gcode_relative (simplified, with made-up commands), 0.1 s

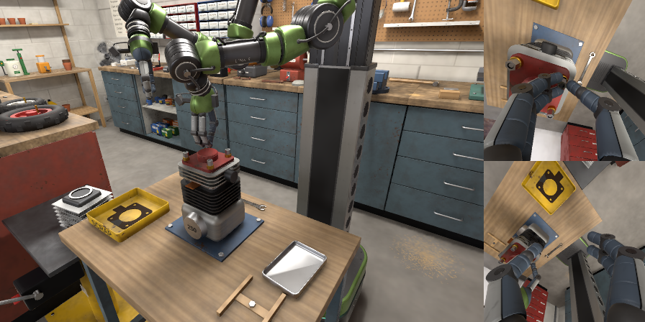R 535 -335 384, 0 0 -100, -59 -81 0, 70, tips 0 -45 145, 12 43 147, -12 43 146. L 507 -137 258, 0 0 -100, -97 -23 0, 4, tips 0 12 145, 12 -11 147, -12 -8 147. Base. Camera 1027 395 549, -70 -56 -44, -61 79 -4

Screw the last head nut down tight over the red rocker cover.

T1 G91 G1 X0.0 Y0.0 Z0.0 A0.0 B0.0 C0.0 S70.4
T2 G91 G1 X0.1 Y-0.7 Z0.3 A0.1 B-0.2 C9.0 S11.9
T2 M100 (thumb) 0.0 1.7 0.0
T2 M100 (index) 0.0 -2.7 -0.4
T2 M100 (middle) 0.0 -3.7 -0.4
